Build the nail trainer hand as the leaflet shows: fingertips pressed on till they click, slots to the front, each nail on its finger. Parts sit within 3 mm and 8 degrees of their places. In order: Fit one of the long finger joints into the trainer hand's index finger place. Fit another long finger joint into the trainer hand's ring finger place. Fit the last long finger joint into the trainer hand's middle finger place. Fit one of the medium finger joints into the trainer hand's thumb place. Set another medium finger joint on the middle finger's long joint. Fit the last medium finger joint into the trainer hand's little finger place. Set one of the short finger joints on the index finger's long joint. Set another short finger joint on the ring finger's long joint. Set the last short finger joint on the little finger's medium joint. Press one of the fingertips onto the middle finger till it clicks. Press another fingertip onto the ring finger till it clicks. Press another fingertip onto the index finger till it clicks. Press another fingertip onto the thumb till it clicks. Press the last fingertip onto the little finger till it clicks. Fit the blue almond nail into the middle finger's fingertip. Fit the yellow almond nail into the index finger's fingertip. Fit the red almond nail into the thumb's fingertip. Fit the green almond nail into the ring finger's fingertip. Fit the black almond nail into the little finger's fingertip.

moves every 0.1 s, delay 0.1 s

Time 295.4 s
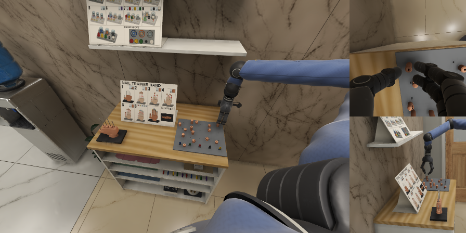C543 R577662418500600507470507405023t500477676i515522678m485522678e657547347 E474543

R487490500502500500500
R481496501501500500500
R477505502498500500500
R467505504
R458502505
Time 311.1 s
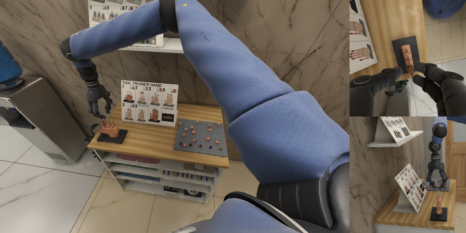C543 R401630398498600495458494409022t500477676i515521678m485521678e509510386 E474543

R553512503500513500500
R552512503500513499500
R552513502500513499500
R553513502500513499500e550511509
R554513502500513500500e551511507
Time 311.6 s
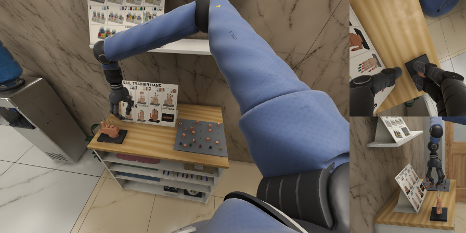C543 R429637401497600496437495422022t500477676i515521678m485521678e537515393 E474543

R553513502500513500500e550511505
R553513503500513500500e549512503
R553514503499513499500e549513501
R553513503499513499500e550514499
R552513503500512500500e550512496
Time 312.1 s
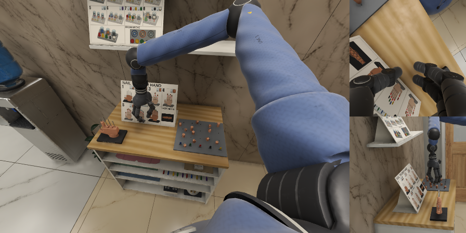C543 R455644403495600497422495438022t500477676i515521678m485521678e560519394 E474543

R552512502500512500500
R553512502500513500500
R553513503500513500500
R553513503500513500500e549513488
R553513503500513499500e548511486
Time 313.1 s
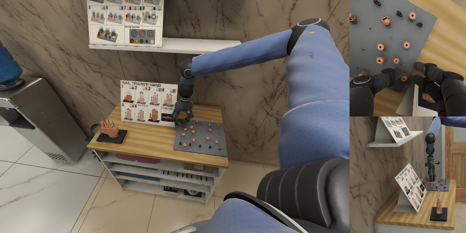C543 R515660408493600499402493484022t500477676i515521678m485521678e619534378 E474543

R535511502500508500500
R520510500500505500500e518514490
R508506499e507511496
Re502506499
R499498499
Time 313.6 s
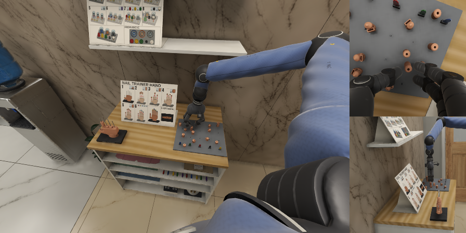C543 R528665409492600500400492495022t500477676i515521678m485521678e627539373 E474543

hold
R500500499
R500505499
R500510499
R500512499
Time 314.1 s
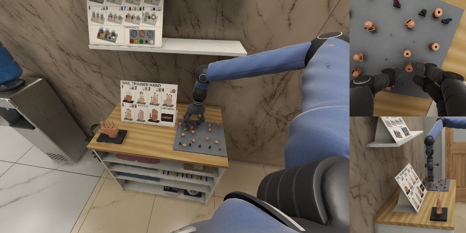C543 R528667409493600500400493495022t500477676i515521678m485521678e627540374 E474543

R499511499
R499506499
hold
hold
Rt500503500i500496500m500497500
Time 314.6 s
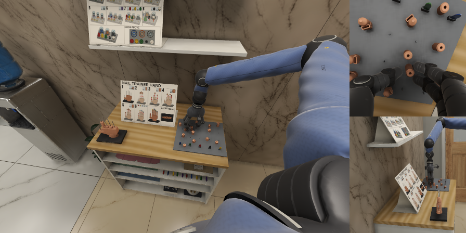C543 R528672410493600500400493495022t500477676i515521678m485521678e627542374 E474543

Rt500504500m500496500
Ri500496500m500496500
Rt500504500i500496500m500496500
Rt500504500i500496500m500496500
Rt500504500i500496500m500496500
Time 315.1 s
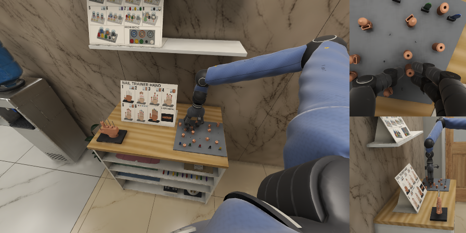C543 R528672410493600500400493495012t500482676i515516678m485516678e627542374 E474543

Rt500504500i500495500m500496500
Rt500499500i500495500m500501500
Rt500501499i500499499m500499499
Rt500505498i500498498m500496498
R500498498t500507498
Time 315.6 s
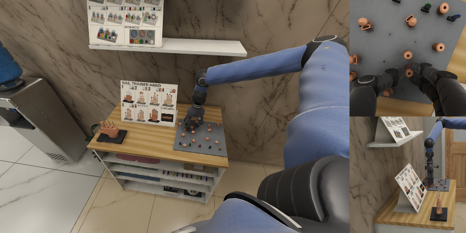C543 R528672410493600500400493495008t500484676i515513678m485514678e627542374 E474543

R499495498t500505498m500497499
R499492499i500497499m500496499
R499490499i500496499
R499491499t500504499
R499494499
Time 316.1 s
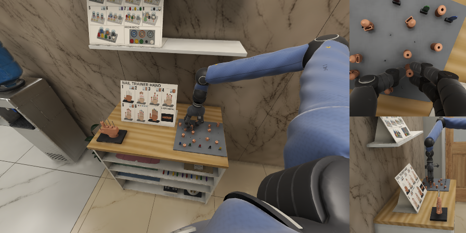C543 R528669409493600500400493495006t500485676i515513678m485514678e627541374 E474543

Rt500505498
R500498499t500506498i500496499m500495499
hold
Ri500495498m500495498
Rt500506498m500494498
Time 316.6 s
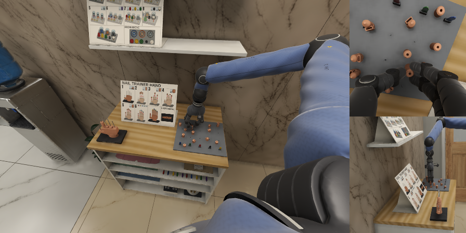C543 R528668410493600500400493495005t500486676i515513678m485513678e627541374 E474543

Ri500494498
R499498499t500507497
hold
hold
hold
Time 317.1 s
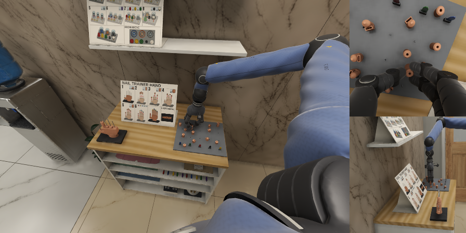C543 R528668410493600500400493495005t500486676i515512678m485513678e627541374 E474543

R494493498500498499500t500508497m500494498
R485488497500496499500
R469484496500491499500e475489515
R455482495500487500500e464486520
R447481494501484500500e457486522
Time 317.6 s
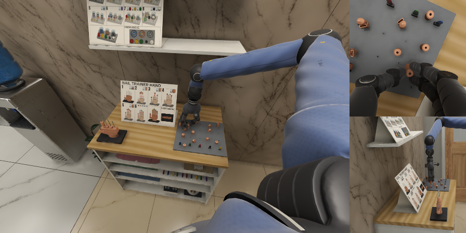C543 R516662408493600499402493483004t500486676i515512678m485513678e617536380 E474543

R447481494501484500500e457487520
R447480493500484500500e454487519
R447480493500484500500e452489518
R447481493500483500500e451489516
R447482494500483500500e453487513
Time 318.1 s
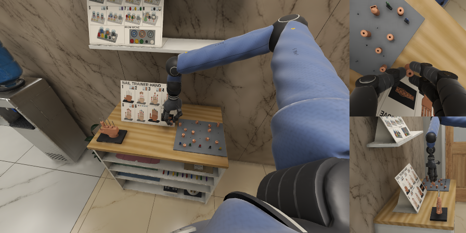C543 R488653405495600498411494454004t500486676i515512678m485513678e592528390 E474543

R447481494500484500500
R446480494500484501500
R446480493500484501500e451488507
R447481494500484500500
R447481494500484500500
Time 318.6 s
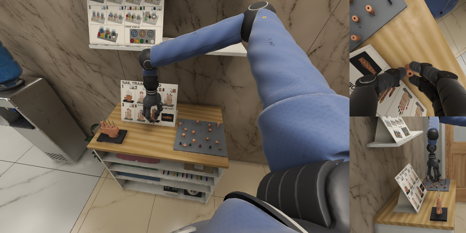C543 R462644402495600496427494432004t500486676i515512678m485513678e570522393 E474543

R447481493500484501500
R447480494501483501500e449487498
R447481494501483501500e448486496
R447481493500484501500e448489494
R447481494500484501500
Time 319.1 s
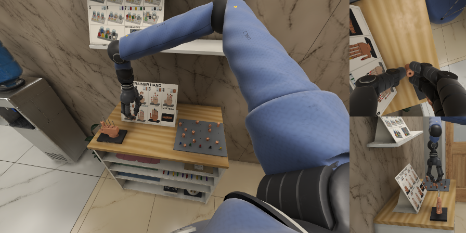C543 R431633399497600494455493411004t500486676i515512678m485513678e537513392 E474543

R447481494500484501500
R447481494500484501500
R449484494501485501500e448491486
R454488494501486501500
R466497495500489501500
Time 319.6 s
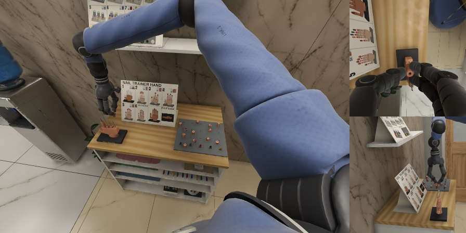C543 R404625397498600493482493402004t500486676i515512678m485513678e511508385 E474543

R480506497500494501500
R492506498
R498502499501499500500
hold
hold
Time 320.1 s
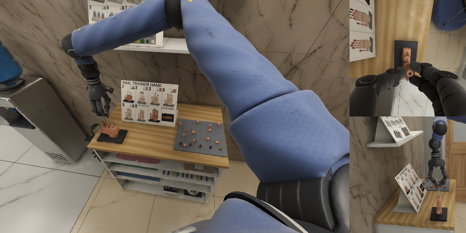C543 R399627396498600493488493401004t500486676i515512678m485513678e505509384 E474543

hold
hold
R500499498
hold
hold
R500499498
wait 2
R499501499499500500500
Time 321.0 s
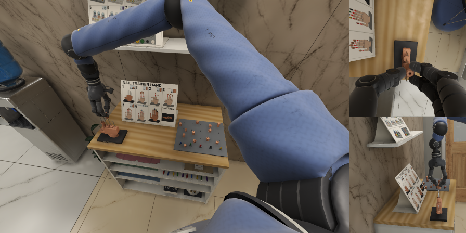C543 R399627396498600493488493401004t500486676i515512678m485513678e505509384 E474543

R500504499498500500500t500507497m500493497
R500505499
R500504499
R499503499
R499503498
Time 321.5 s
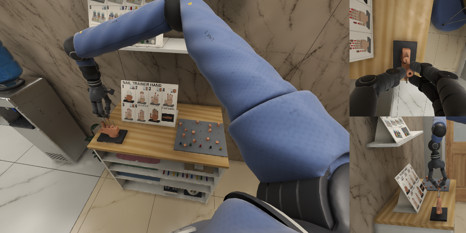C543 R399630396498600491488491401004t500486676i515512678m485513678e505511385 E474543

hold
hold
hold
R500508498
R500518498
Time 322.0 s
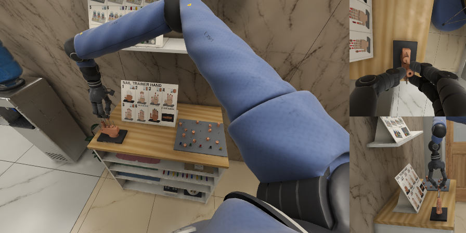C543 R399632396498600492488491401004t500486676i515512678m485513678e505513385 E474543

R500527499
R499529499
R500524498e495515502
R500515498t500505498i500495498m500495498
R500506498t500502499i500498499m500498499
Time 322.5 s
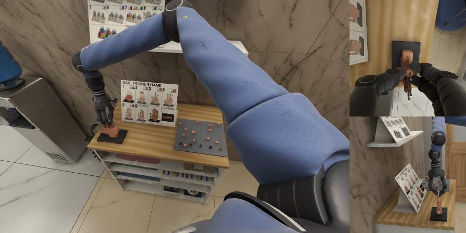C543 R399645396498600491488491401004t500486676i515512678m485513678e503519386 E474543

Rt500499500i500501500m500501500
Rt500498500i500503500m500502500
Rt500497500i500504500m500504500
Rt500497500i500504500
Rm500503500
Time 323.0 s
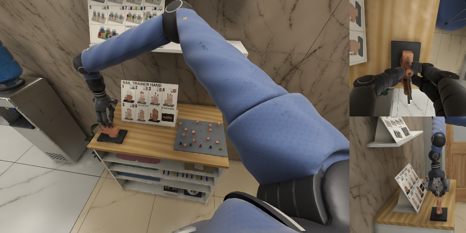C543 R399646396498600491488491401012t500482676i515516678m485516678e503520387 E474543

Ri500503500
Rt500499500m500502500
hold
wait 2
R499490499t500497500i500503500m500503500
R499480499
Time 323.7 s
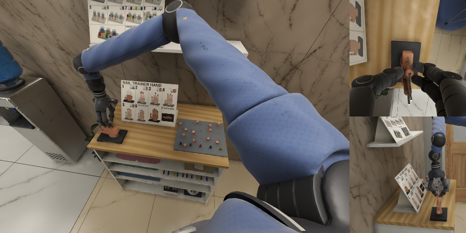C543 R399645396498600491488491401017t500480676i515519678m485519678e503520386 E474543

R500472498t500497500
R502471498
R512480498500498500500
R525493497500495500500
R540503497501492500500e532495508
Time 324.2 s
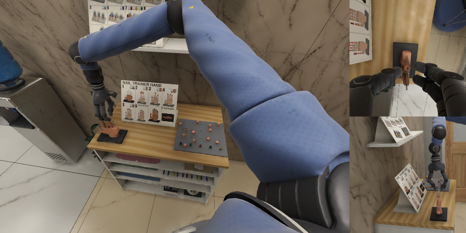C543 R405634396498600492492492401022t500477676i515522678m485521678e510513387 E474543

R551507496501490500500e540494509
R556508496501489499500
R556508496501488499500
R555509496500488499500
R556509497500489499500e545498504
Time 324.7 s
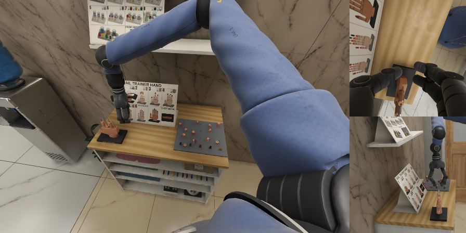C543 R433639395499600494512494401022t500477676i515522678m485522678e534510391 E474543

R556508498501489499500e545497502
R556507498501489500500e547499501
R556508498500489499500e546500500
R556508499500489499500e546504499
R555508500501488499500e552517500
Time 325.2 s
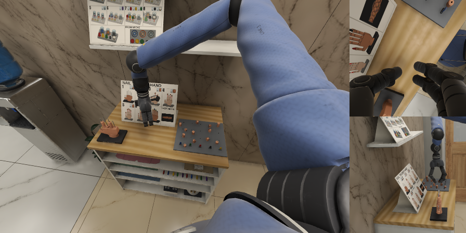C543 R461644395500600495530495405022t500477676i515522678m485522678e555509392 E474543

R556509500501488499500e554521499
R556509501501489499500e550514495
R556508502501489499500
R555508502501489499500e553519490
R555508503500489498500e554523489
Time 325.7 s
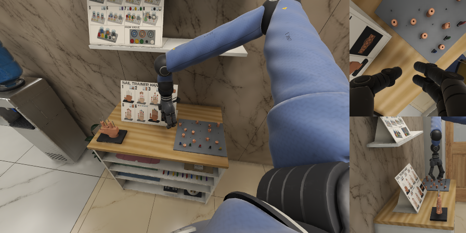C543 R494650397502600498552497415022t500477676i515522678m485522678e589517388 E474543

R556508505500489498500e550517486
R555508506501489498500e548509483
R555508506501488499500e545511481
R555508507501488499500e545511479
R555508509501489498500e544511478
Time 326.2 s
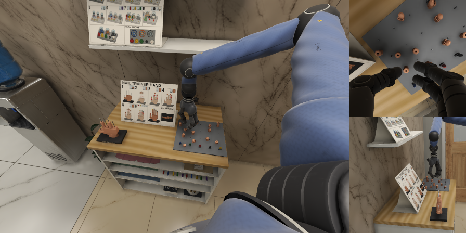C543 R521654400503600499568497427022t500477676i515522678m485522678e611522381 E474543

R554508511501489498500e544520477
R554508512501489498500e545527475
R554509514501489498500
R553508516501489498500
R552507518501489498500
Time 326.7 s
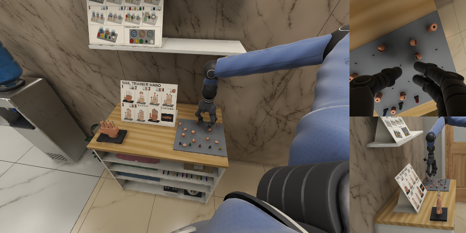C543 R553660409506600501583496444022t500477676i515522678m485522678e638534365 E474543

R550506520501489498500
R546505520501489498500e525518479
R533506515501492499500
R520508509500496499500
R507505505
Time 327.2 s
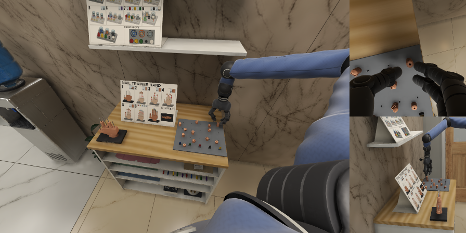C543 R574665418507600502591495458022t500477676i515522678m485522678e648541356 E474543

hold
hold
hold
hold
hold
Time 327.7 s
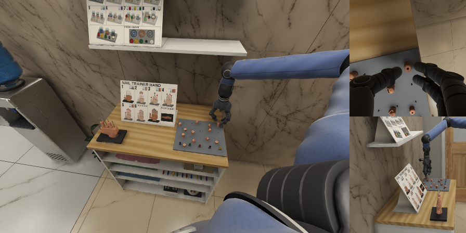C543 R574665418507600502591494458022t500477676i515522678m485522678e648541356 E474543

hold
R499498500
hold
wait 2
R499501499499499500500
R499504500497499501500
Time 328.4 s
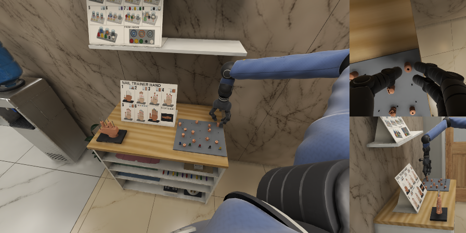C543 R574665419507600502591494458022t500477676i515522678m485522678e648541357 E474543

R499507500496500501500
R499510500
R499509499499500500500
R500507498
hold
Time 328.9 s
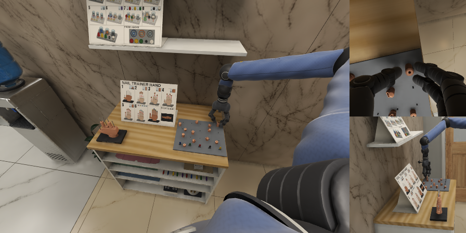C543 R574670419506600497591493459022t500477676i515522678m485522678e645542359 E474543

hold
Rt500504500i500496500m500497500
Rm500496500
Rt500504500i500495500m500496500
Rt500504500i500495500m500496500
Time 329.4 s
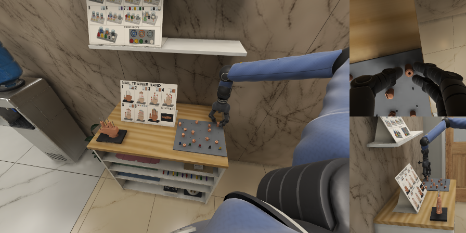C543 R574671419506600497591493459016t500480676i515518678m485519678e645542359 E474543

Rt500504500i500495500m500496500
Rt500504500i500495500m500496500
Rt500504500i500495500m500496500
Rt500499500i500499500m500496500
Rt500501500i500499500m500499500
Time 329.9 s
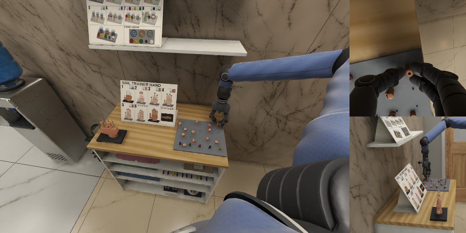C543 R574671419506600497591493459007t500484677i515513678m485514678e645542359 E474543

Rt500505498i500496498m500498499
Rt500509497i500494498m500496498
Rt500507497i500495498m500497498
Rt500506498i500495498m500496498
R499495499
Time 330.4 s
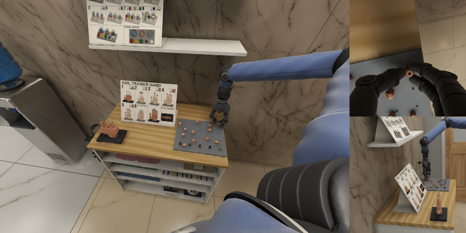C543 R574671419506600497591493459005t500486676i515512678m485514678e645542359 E474543

R499492499
R500491499
R500491498
hold
Ri500495498m500495498
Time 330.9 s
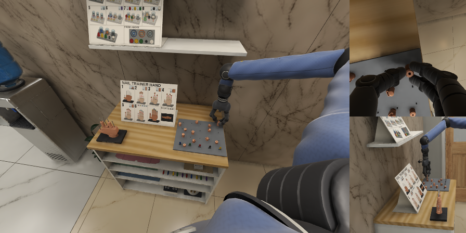C543 R574668419506600497591493459005t500486676i515512678m485514678e646541358 E474543

R499498499t500506497
hold
hold
R499495498502500500500
R495492496503501499500
